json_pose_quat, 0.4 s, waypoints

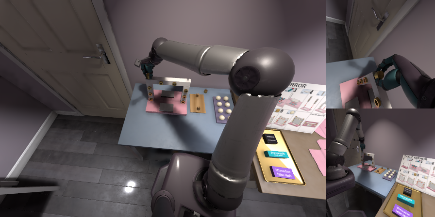R 466 450 264, -1 -2 -100, 51 86 -2, 18, tips 13 30 124, 24 63 125, 6 64 125, -10 42 56, -22 42 51. Base. Camera 6 179 745, 49 19 -85, 36 -93 0
{"arm": {"position": [0.466, 0.450, 0.264], "rotation": [0.003, -0.267, -0.964, 0.010], "gripper": 0.018, "thumb": [0.013, 0.030, 0.124], "index": [0.024, 0.063, 0.125], "middle": [0.006, 0.064, 0.125], "ring": [-0.010, 0.042, 0.056], "little": [-0.022, 0.042, 0.051]}, "base": [0.000, 0.000, 0.000]}

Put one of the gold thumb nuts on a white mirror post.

{"arm": {"rotation": [0.002, -0.662, -0.750, 0.003], "gripper": 0.004, "thumb": [0.017, 0.045, 0.120], "index": [0.023, 0.056, 0.122], "middle": [0.007, 0.057, 0.122], "ring": [-0.011, 0.042, 0.056]}}
